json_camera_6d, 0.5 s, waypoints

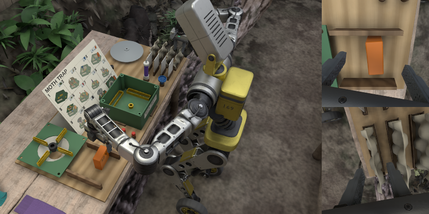R 109 -346 1825, -3 65 76, -92 -32 23, 38. L -264 160 1346, -3 64 77, 81 47 -36, 96. Base. Camera 1289, 3 -65 -76
{"right": {"position": [0.109, -0.346, 1.825], "rotation": [-0.394, 0.693, -0.604, -0.919, -0.319, 0.233], "gripper": 0.038}, "left": {"position": [-0.264, 0.160, 1.346], "rotation": [0.589, -0.609, 0.531, 0.808, 0.465, -0.362], "gripper": 0.096}, "base": [0.000, 0.000, 0.000]}

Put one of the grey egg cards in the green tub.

{"right": {"position": [0.108, -0.346, 1.825], "rotation": [-0.394, 0.692, -0.604, -0.918, -0.319, 0.234], "gripper": 0.038}, "left": {"position": [-0.272, 0.175, 1.343], "rotation": [0.578, -0.611, 0.542, 0.815, 0.461, -0.349], "gripper": 0.096}, "base": [0.000, 0.000, 0.000]}
